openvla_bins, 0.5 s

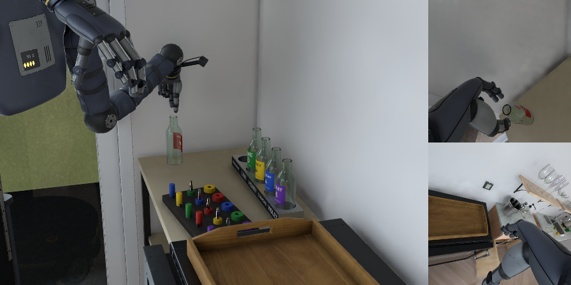R -169 -95 943, 0 93 36, 93 13 -33, 96, tips 15 -12 123, 21 106 124, 4 106 125, -13 107 122, -28 104 102. L -131 -124 1989, 0 94 35, 15 35 -93, 42, tips 15 -18 125, 23 -75 125, 6 -76 125, -10 -40 66, -22 -40 59. Base. Camera 819, 0 -93 -36

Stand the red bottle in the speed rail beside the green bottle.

128 128 128 128 128 128 255 128 128 128 128 128 128 128 128 128 128 128 128 128 128 128 124 131 133 128 126 128 113 128 128 128 128 128 128 128 128 128 128 128 128 128 128 128 128 128 128
